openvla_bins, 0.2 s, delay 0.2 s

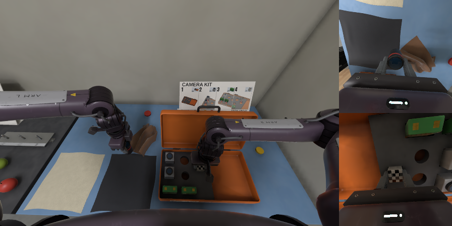R 148 255 590, 0 66 75, -100 -1 2, 38. L -199 153 568, 1 66 75, 1 -75 66, 41. Base. Head 0 49. Camera 661, 0 -66 -75

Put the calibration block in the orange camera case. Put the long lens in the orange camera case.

128 124 123 128 128 128 109 130 129 127 128 128 128 73 128 128 128 128 128
